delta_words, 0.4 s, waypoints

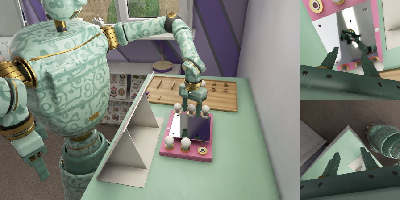R -305 418 370, 0 100 0, -72 0 69, 53. L 145 575 787, -1 100 -3, -71 1 71, 58. Base. Camera 700, -4 54 84, 100 7 0

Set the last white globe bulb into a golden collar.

R right 0 tipaway 0 L right 33 down 1 away 99 ccw 30 tipleft 1 B500500500
